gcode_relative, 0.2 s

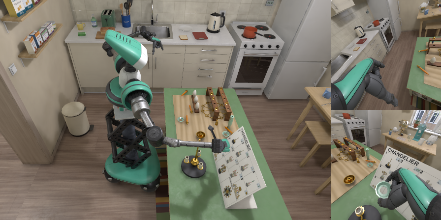R 454 -562 228, -6 45 -89, 99 10 -2, 33, tips 15 13 124, 15 79 126, 6 44 73, -10 40 65, -22 39 58. L 325 404 381, 13 -23 -97, -86 -51 1, 71, tips 15 12 123, 15 -104 124, 6 -44 74, -10 -40 66, -21 -39 59. Base. Camera -109 -1261 1278, 22 70 -68, 96 -27 4

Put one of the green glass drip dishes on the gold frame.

T1 G91 G1 X-21.6 Y-11.9 Z-11.3 A0.1 B0.1 C-0.4 S30.9
T2 G91 G1 X0.0 Y0.0 Z0.0 A0.0 B0.0 C0.0 S71.1
